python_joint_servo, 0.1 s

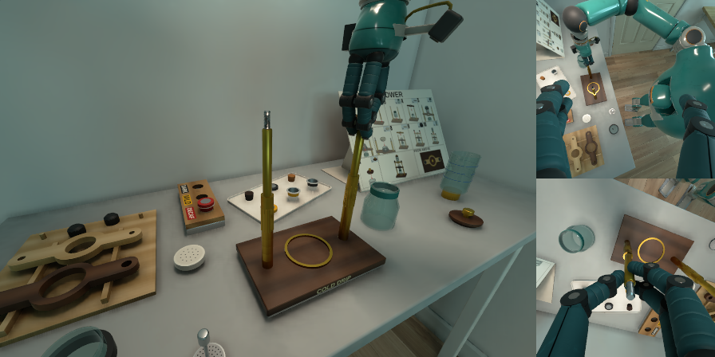R joints 85 58 -56 94 89 -100 -75, 507 -205 990, 0 0 -100, -62 78 0, 0, tips 0 -8 146, 12 10 147, -12 5 146. L joints 112 55 -29 77 -49 107 -101, 380 85 1381, -16 -67 -72, -98 5 17, 126, tips 0 75 145, 12 -74 147, -12 -74 147. Torso joints 468. Base. Head -9 24. Camera 199 -14 1052, 90 -14 -41, -15 -99 0
right.servo_j([1.483, 1.010, -0.974, 1.634, 1.549, -1.746, -1.309])
right.gripper.move(0.000)
right.move_thumb(0.000, -0.008, 0.146)
right.move_index(0.012, 0.010, 0.147)
right.move_middle(-0.012, 0.005, 0.146)
left.servo_j([1.951, 0.956, -0.500, 1.343, -0.852, 1.864, -1.756])
left.gripper.move(0.126)
left.move_thumb(0.000, 0.075, 0.145)
left.move_index(0.012, -0.074, 0.147)
left.move_middle(-0.012, -0.074, 0.147)
torso.move(0.468)
base.move(0.000, 0.000, 0.000)
head.move(-0.150, 0.420)

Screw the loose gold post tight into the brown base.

right.servo_j([1.480, 1.011, -0.970, 1.639, 1.555, -1.751, -0.833])
right.move_thumb(0.000, 0.001, 0.142)
right.move_index(0.012, 0.004, 0.144)
right.move_middle(-0.012, 0.003, 0.144)
left.servo_j([1.950, 0.957, -0.499, 1.344, -0.851, 1.864, -1.756])
